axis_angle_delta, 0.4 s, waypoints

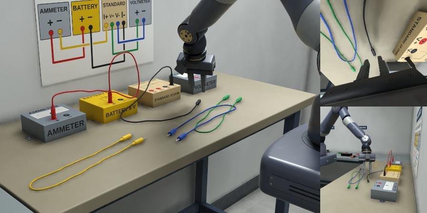R 605 -236 65, 17 -39 -91, 92 39 0, 26. Camera -202 862 472, 63 -71 -33, -75 -66 1

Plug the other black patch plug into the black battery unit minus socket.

position: 0.6 -1.2 -5.1; rotation: 0.02 0.12 0.99 0.9
